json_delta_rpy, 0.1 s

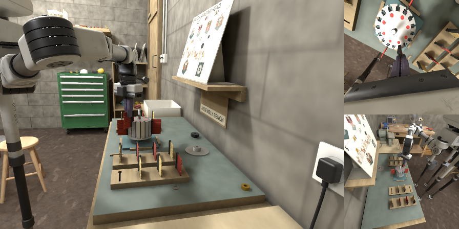R 597 63 174, 0 0 -100, 75 -66 0, 2. Base. Camera 632 -762 377, 17 96 -24, 99 -16 3

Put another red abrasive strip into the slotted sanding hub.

{"arm": {"position": {"x": 0.0, "y": -0.5, "z": -10.3}, "grip": 0.00}}
